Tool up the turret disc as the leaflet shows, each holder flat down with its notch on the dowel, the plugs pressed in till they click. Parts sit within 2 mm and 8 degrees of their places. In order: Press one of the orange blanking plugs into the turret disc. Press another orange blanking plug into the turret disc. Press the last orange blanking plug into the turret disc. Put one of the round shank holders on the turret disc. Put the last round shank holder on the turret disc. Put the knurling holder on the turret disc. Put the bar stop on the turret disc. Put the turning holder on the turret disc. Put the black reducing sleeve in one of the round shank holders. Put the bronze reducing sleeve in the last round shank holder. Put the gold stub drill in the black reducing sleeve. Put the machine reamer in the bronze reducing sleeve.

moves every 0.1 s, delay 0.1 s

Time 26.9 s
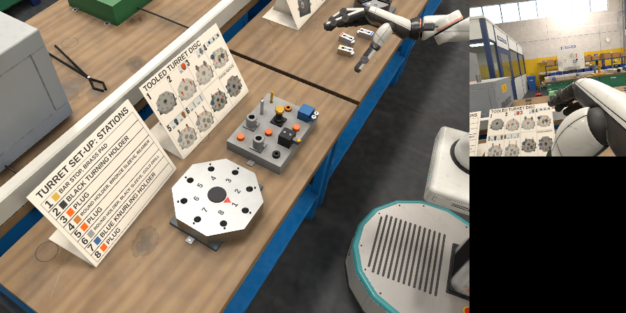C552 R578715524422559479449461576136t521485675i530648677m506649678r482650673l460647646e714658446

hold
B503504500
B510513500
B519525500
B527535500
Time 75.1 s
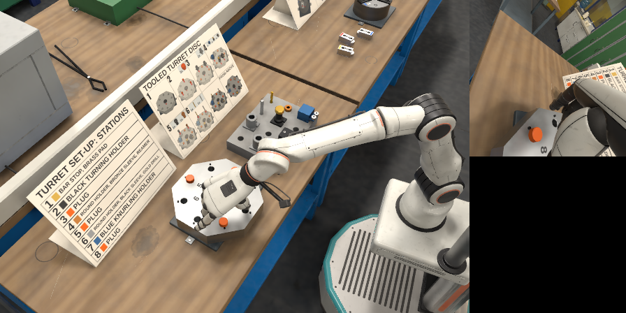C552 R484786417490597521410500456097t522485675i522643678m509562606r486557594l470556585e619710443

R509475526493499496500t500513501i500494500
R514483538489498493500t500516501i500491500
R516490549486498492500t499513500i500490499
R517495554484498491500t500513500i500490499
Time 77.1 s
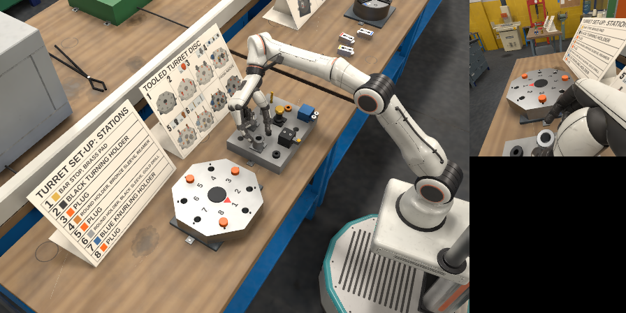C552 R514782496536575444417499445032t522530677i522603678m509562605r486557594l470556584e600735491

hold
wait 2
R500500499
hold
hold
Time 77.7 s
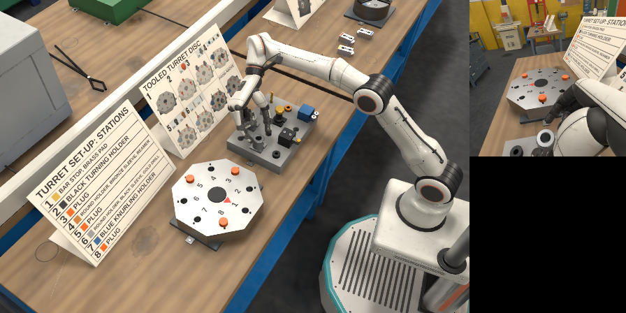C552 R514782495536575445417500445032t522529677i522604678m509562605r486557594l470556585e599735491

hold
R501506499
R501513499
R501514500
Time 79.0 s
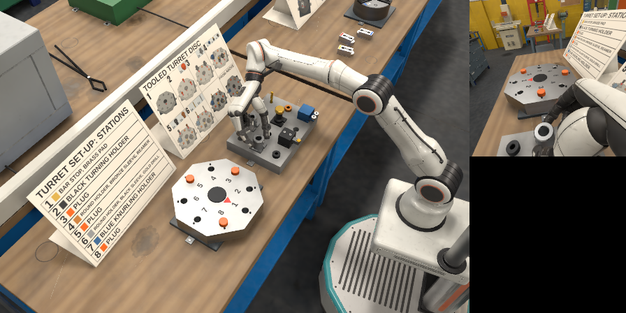C552 R514788495536575445417500445024t522535677i522598679m509562605r486557594l470556585e599736491

Ri500493500
Rt500501500i500498499
Rt502511497i502486496m500500498r500500498l500500499
Rt502523493i503475492m500499495r500500496l500500496
Rt503531490i505467489r500500496l501500496
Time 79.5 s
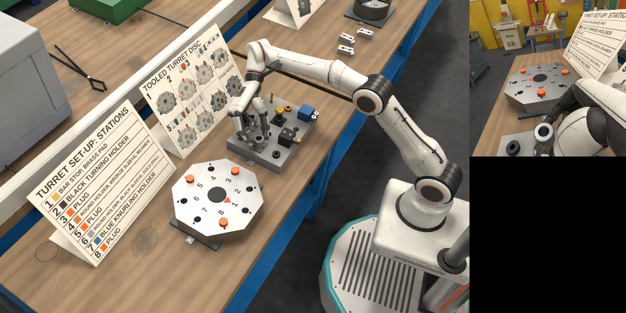C552 R514788495536575445417500445018t521539677i522594678m509562604r486557593l470556584e599736491

Rm500500495r500500496l501501496
Rm500500495r500500496l501501496
Rr500500496
Rm500500496r500501496l500501497
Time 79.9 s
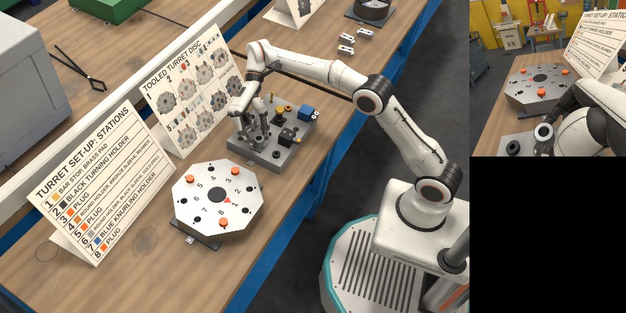C552 R514788495536575445417500445017t521539676i521593678m509562598r486557587l470557578e599736491

Rm500500496r500501496l500501497
R501497500
R501492500m500500496r499501496l500501497
R501485500
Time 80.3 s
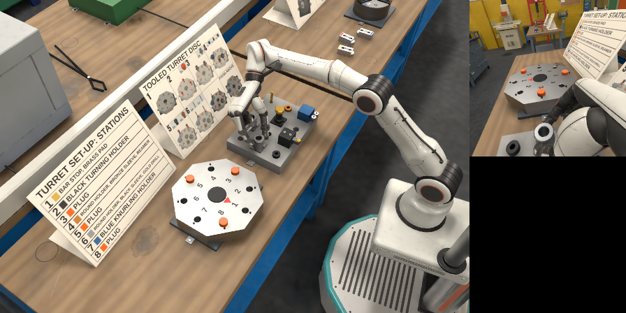C552 R514788495537575445417500445017t521539676i521593678m509561593r486558583l470558575e599736491

R501479500t504531490m500501497r499502498l500501498
R501474500
R499471498500502500500m500502498r500502499
R497468496500504500500
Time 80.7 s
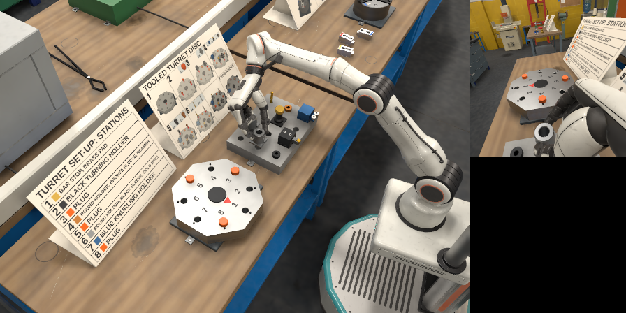C552 R514779495536575445416500445017t521539676i521593678m509563590r486559580l469559573e599735491

R494472492500509500500
R491479488500515500500
R489485486500518501500
R488488485500519501500
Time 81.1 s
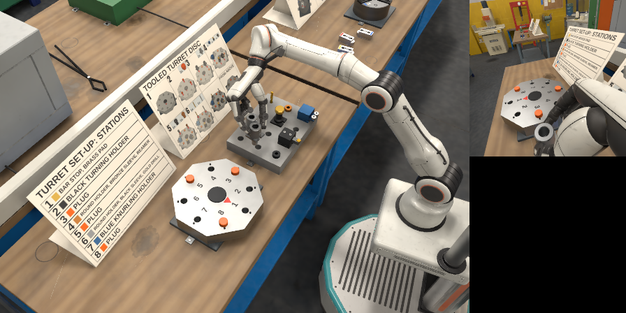C552 R510769491527575439409500459018t521539676i521593678m509564589r486560580l469559573e603729487

R488493485500520501500
R488495485501520501500
R488497485501519501500
R488498485501519501500
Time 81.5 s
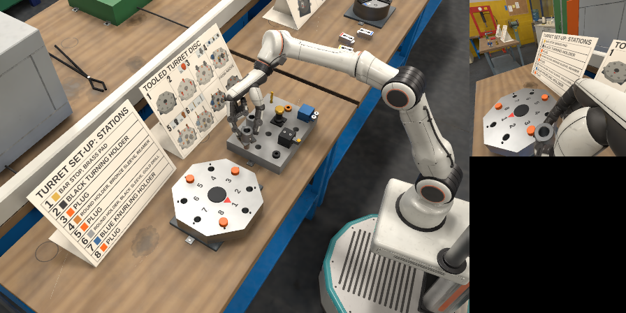C552 R503767484510575434401500486018t521539676i521593678m509564589r486560580l469559573e613718478

R489498485501520501500
R488497483501520501500
R488498483501520501500
R488499484501520501500
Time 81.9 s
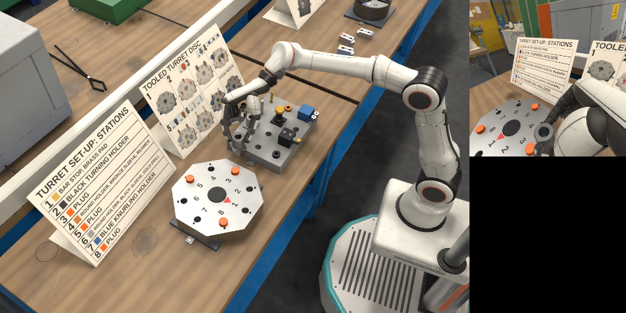C552 R496767477491575434401501514018t521539676i521593678m509564589r486560580l469559573e623710469

R489498483501519501500
R489498483501519501500
R488498483501520500500
R488498483501519500500
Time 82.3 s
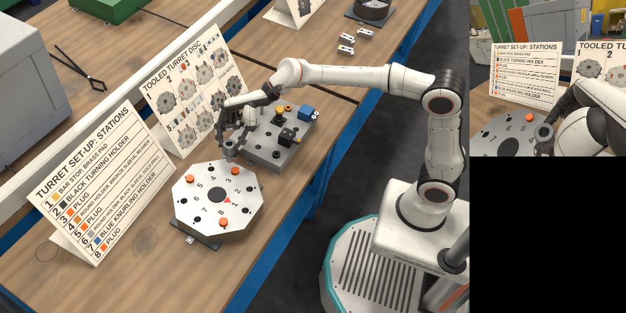C552 R489767470473575439409501541018t521539676i521593678m509564589r486560580l469559573e631706461

R489497484501518501500
R490497486501516501500
R491497487501514501500
R492497488501512501500
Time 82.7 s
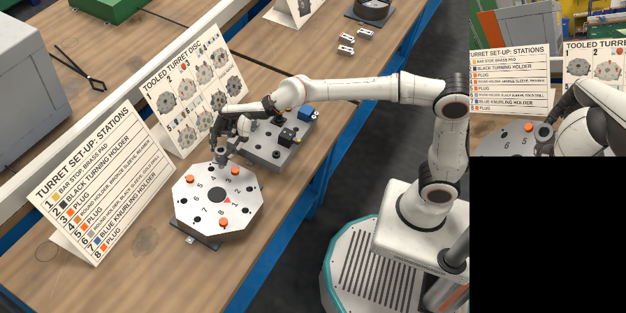C552 R483767464459575448422501563018t521539676i521593678m509564589r486560580l469559573e636704455

R493498488501512500500
R493498489501511500500
R493497489500511501500
R493498489500511500500
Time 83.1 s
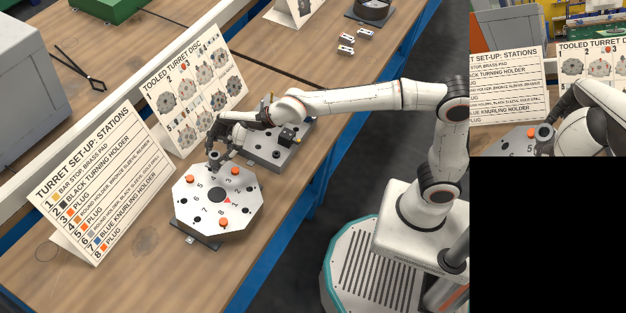C552 R479767460450575457434500575018t521539676i521593678m509564589r486560580l469559573e636704453

R493497488500511500500
R491498487500513500500
R489497485500515500500
R488498483500516500500
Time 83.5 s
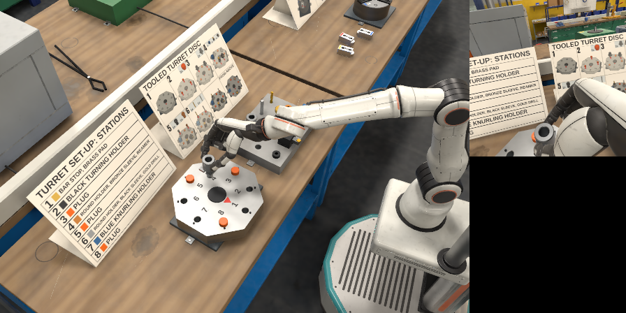C552 R474767455444575466449501586018t521539676i521593678m510564589r486560580l469559573e633704450

R487497482500518501500
R486497482500519501500
R485498481500519500500
R485499481500519500500
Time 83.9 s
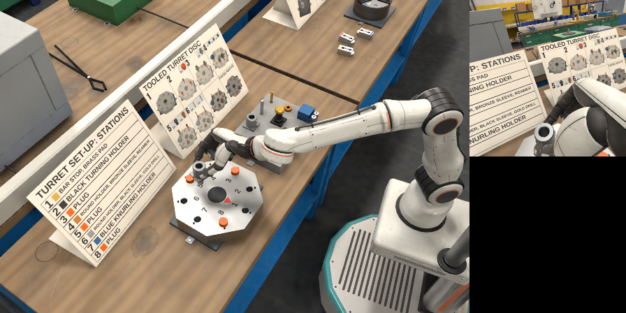C552 R467767448436575483474500597018t521539676i521593678m509564589r486560580l469559573e624708445

R485500481500519500500
R486500482500518500500
R487501483500516500500
R488502485500514500500
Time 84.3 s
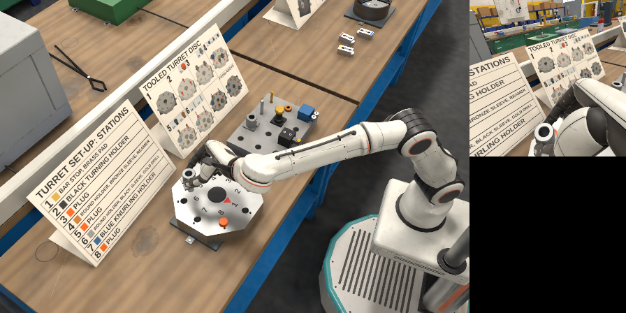C552 R460767441434575501502500600018t521539676i521593678m509564589r486560580l469559573e607717437

R490503487500513500500
R493506490500510500500
R496510493500506501500
R498509497500503501500
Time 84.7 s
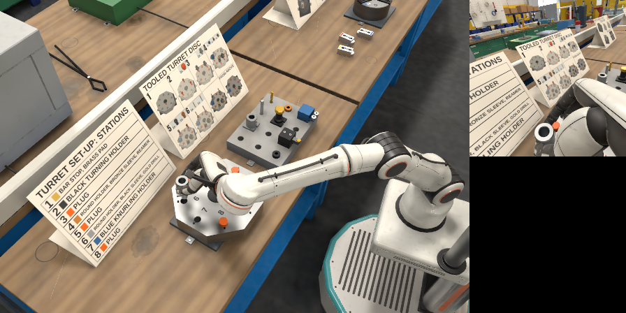C552 R456770437435575513519500598018t521539676i521593678m509564589r486560580l469559573e594730429

R500503499
hold
hold
hold
hold
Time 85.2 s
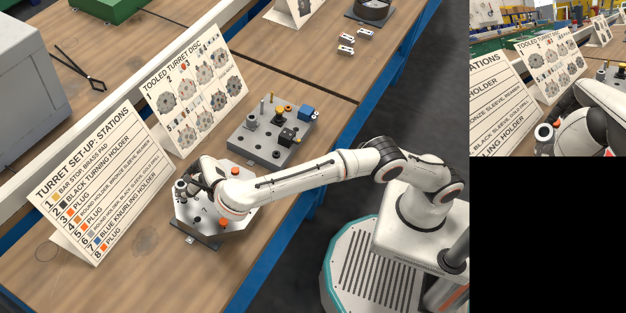C552 R455772436435575514521500598018t521539676i521593678m510564589r486560580l469559573e592733427

hold
R502497502
hold
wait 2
R502499501500499500500
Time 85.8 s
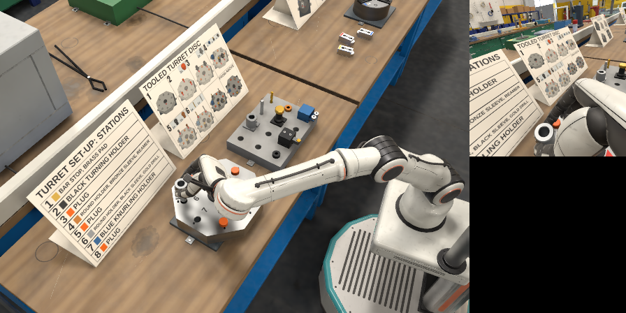C552 R455772436435575514521500598018t521539676i521593678m509564589r486560580l469559573e592733428

R502501501499497499500
R502502501
R502502501
R502504501
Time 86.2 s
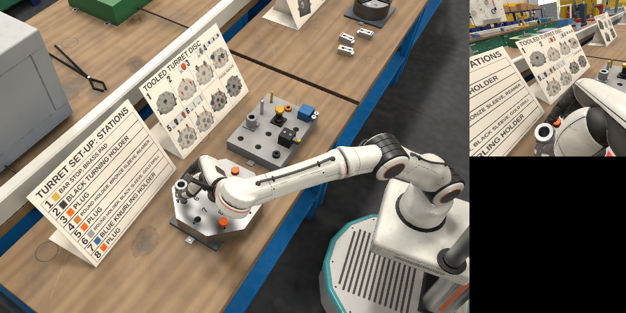C552 R455774436436576511518501598018t521539676i521593678m509564589r486560580l469559573e593732428

R501503501
hold
hold
hold
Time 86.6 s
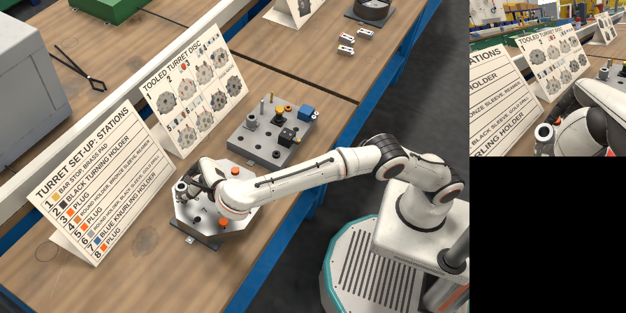C552 R455776436436576511518501598018t521539676i521593678m509564589r486560580l469559573e593732428

R502502500
R502507500500499500500
R502511500
R502511501
R502510501
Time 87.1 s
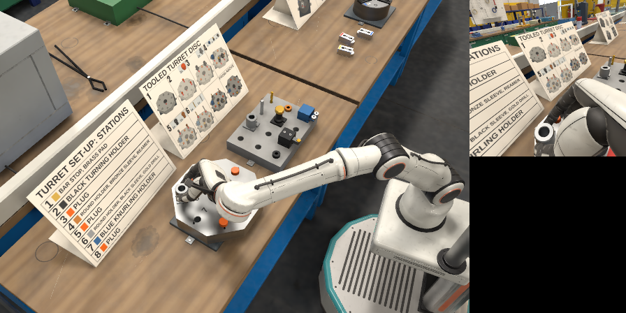C552 R455779436436576511517501598018t521539676i521593678m509564589r486560580l469559573e593731429

R502506501
R502504500
R502503500
R502502500
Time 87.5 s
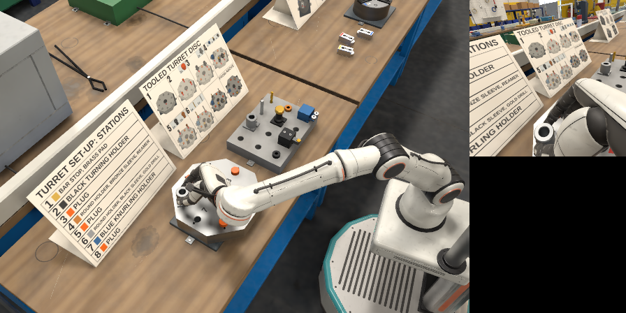C552 R455783436436576511517501598018t521539676i521593678m509564589r486560580l469559573e593731429

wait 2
Rt502516496i502484496
Rt499500500i500499500
R501498501t500499500i500501500
Rt500499500i500501500
Rt500499500i500501500
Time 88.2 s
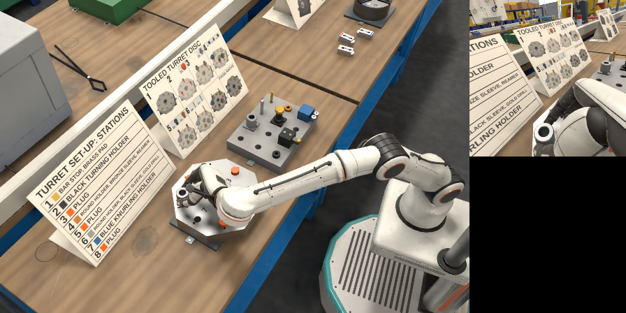C552 R455784436436576511517501598021t521537677i521594679m509564589r486560580l469559573e593732428

Rt500498500i500502500
Rt501492500i501509500m500499506r500499502l500499502
Rt501492500m500499508r500497509l501497508
Rt501495500m499501510l500499506
Rt500499500m499500509r500499504l500499503
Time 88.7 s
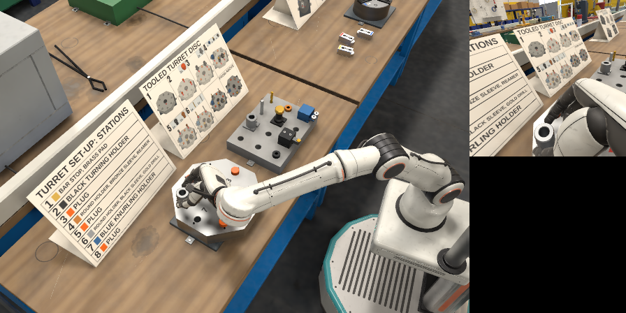C552 R455784436436576511517501598031t521530677i522603679m509563594r486559583l469557575e593732429

R502497500m500499507r500500503l500500502
R502486501m500500503r500500503
R503475503500501500500m500500502l501500502
R511473514500503500500m500500502r500500503l501500502
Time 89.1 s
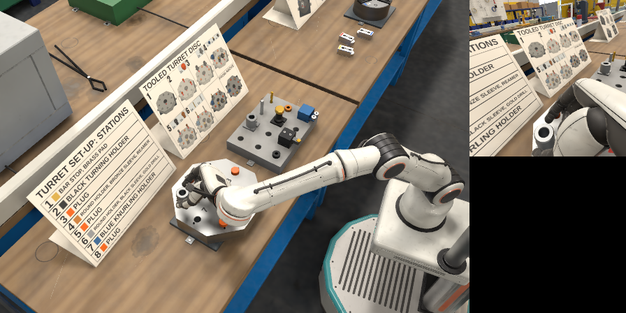C552 R455780437436576511517501598033t521529677i522604679m509563603r486557591l469557581e593731429

R519479527500505500500r500500503l500500502
R525486538500507501500l500500502
R528493542500508500500l500499502
R530498543500509500500l501499501
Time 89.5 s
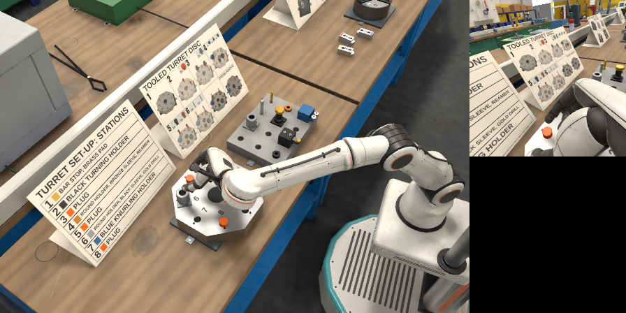C552 R462773447436575515524501597033t521529677i522604679m509562605r486557593l469556583e598725433

R530499543500509500500l501499501
R530499543500509499500
R531499544500510499500
R531500545501510499500
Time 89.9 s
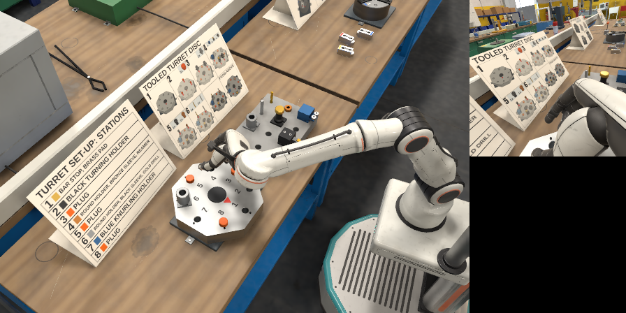C552 R475773465438575522535501594033t521529677i522604679m509562605r486557594l470555584e607717440

R530500545501510499500
R530499545500509499500
R530499544500509500500
R530499545501510500500
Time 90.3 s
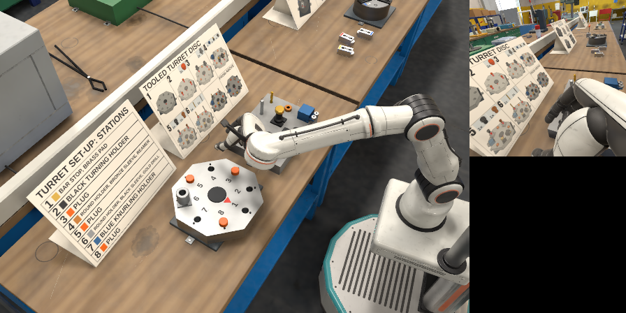C552 R488773485442575530547501588033t521529677i522604679m509562605r486557594l470555584e615712445

R529500544501510499500
R530501544500510499500
R529502542500509500500
R525507537501508500500
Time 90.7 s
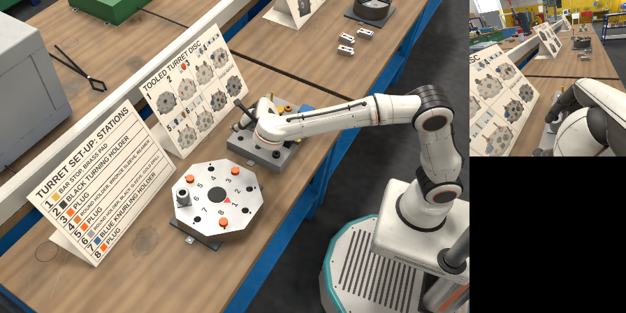C552 R501773504446575538559501581033t521529677i522604679m509562605r486557594l470555584e621709450

R520513530501507499500
R513519520
R507520510500502500500
R504513504500502500500
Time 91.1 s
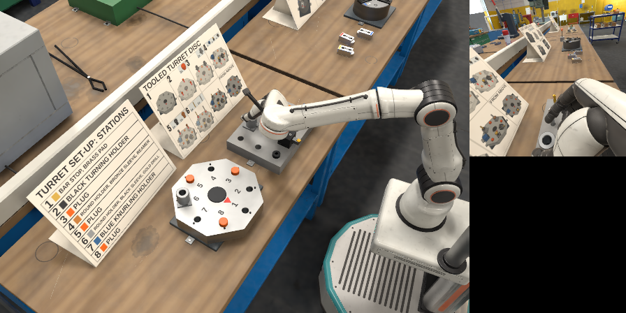C552 R510778517450575543565501576033t521529677i522604679m509562605r486557594l470555584e623708453

hold
hold
hold
hold
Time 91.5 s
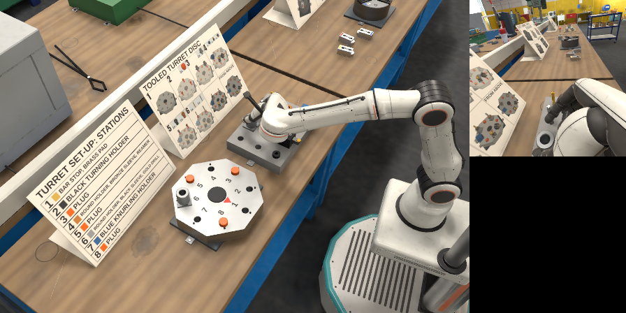C552 R511782518451575544567501575033t521529677i522604679m509562605r486557594l470555584e622708453

hold
R501504500
R501509500
R500512500
R501510500
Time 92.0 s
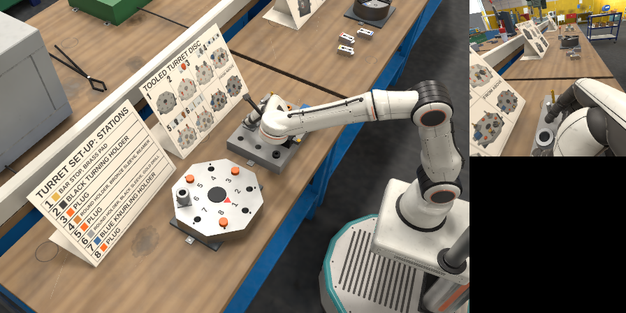C552 R511785518451575544567500575033t521529677i522604679m509562605r486557594l470555584e621709453

R501509500
R501506500
R501504500
hold
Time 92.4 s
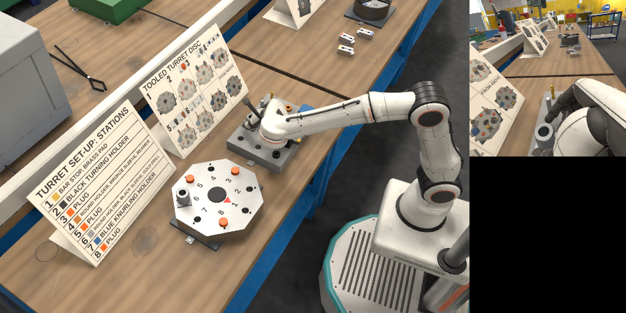C552 R510788518451575544567500575033t521529677i522604679m509562605r486557594l470555584e620709453

hold
Rt500503500i499495500
Rt500505500i499493500
Rt500505500i499493499
Rt500505500i500492499
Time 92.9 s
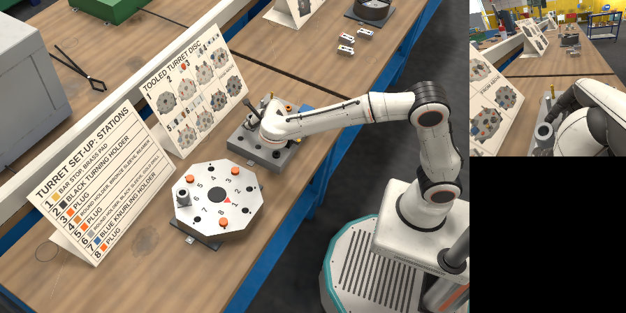C552 R510789518451575544567500575029t521532677i521601679m509562605r486557594l470555584e620709453

Rt500504500i500493500
Rt500504500i500499500
Rt500505500i500501500
Rt500500499i500497500
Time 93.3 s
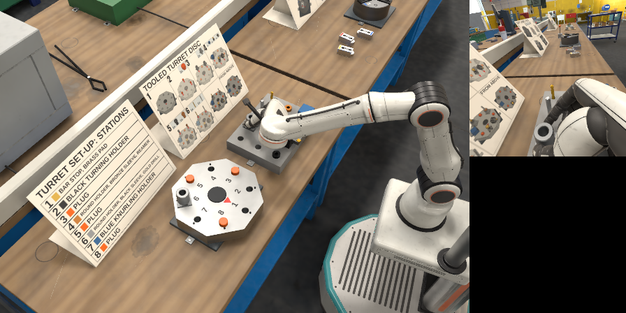C552 R511789518451575544567500575021t522537677i521595679m509562605r486557594l470555584e620709453

R501499500t501510498i502485497m500499498r500500498l500500499
Rt502521494i504474492m500499495r500500496l501500496
Rt503531490i505467488r500500496l501501496
Rm500500495r500500496l501501496
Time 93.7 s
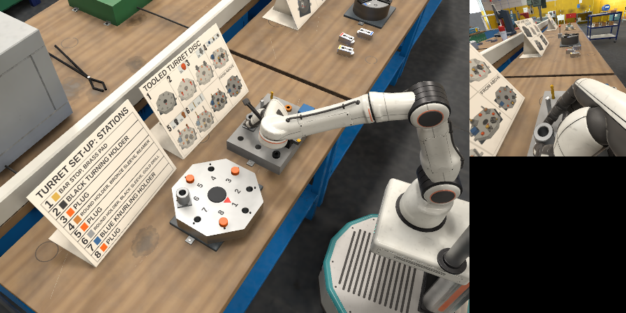C552 R511789518451575544567500575018t522538676i522593678m509562603r486557592l470555583e620709453

Rm500500496r500500496l501501496
Ri505469489m500500496r500500496
Rm500500496r500501496l500501497
Rm500500496r500501496l500501497
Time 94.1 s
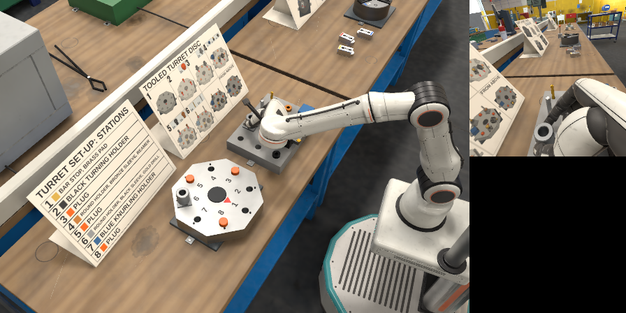C552 R511789518451575544567500575017t522539676i521593678m509562597r486557587l470557578e620709453

Rm500500496r499501496l500501497
R501495500m500500496r499501496l500501497
R501489500
R501481500m500502498r500502498l500501498
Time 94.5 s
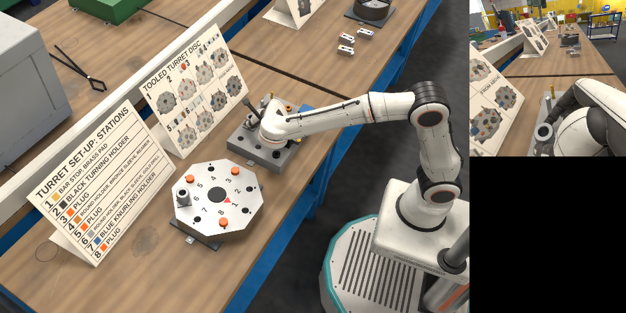C552 R511789518451575544567500575017t521539676i521593678m510562592r486558582l470558574e620709453

R502477500
R502473499500499500500
R500470498500497500500t504530491m500501499r499502499
R498470495500493500500
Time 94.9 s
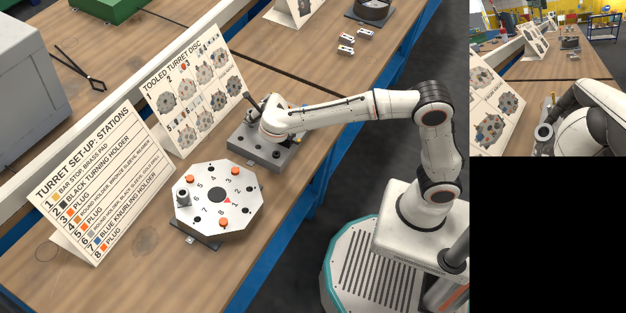C552 R511780518451576543566500575018t520539676i521593678m510564590r486560580l469559572e623708453

R497476492500488500500
R495482490501483501500
R494486489501481501500
R494490489500482500500
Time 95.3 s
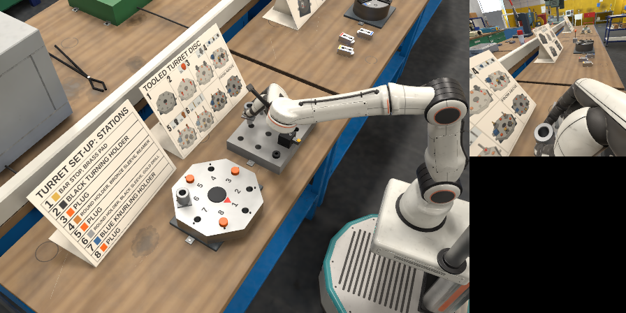C552 R508770514444575534552500585018t520539676i521593678m510564589r485561579l469559572e631705452

R494492489500482500500
R494494489499481501500
R494495488499481501500
R494496489500482501500
